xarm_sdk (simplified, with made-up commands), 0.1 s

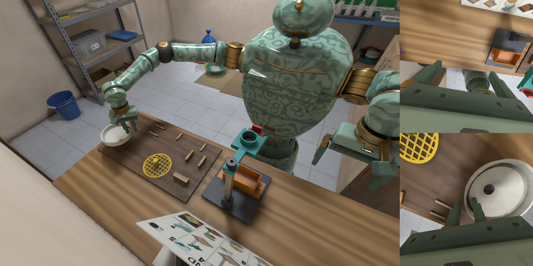R 582 -507 99, 0 0 -100, 76 -65 0, 26. L 481 264 301, 0 0 -100, 0 -100 0, 110. Base. Camera 869 161 719, -52 -45 -72, -60 80 -7
right.set_servo_cartesian([581.7, -506.7, 98.6, 179.9, -0.2, 49.6])
right.set_gripper_position(199)
left.set_servo_cartesian([480.5, 263.8, 301.0, 180.0, 0.1, 0.1])
left.set_gripper_position(850)
base.move(0.0, 0.0, 0.0)

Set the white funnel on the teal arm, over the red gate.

right.set_servo_cartesian([581.7, -505.9, 98.9, 179.8, -0.2, 49.6])
right.set_gripper_position(138)
left.set_servo_cartesian([480.4, 263.9, 301.0, 180.0, 0.2, 0.1])
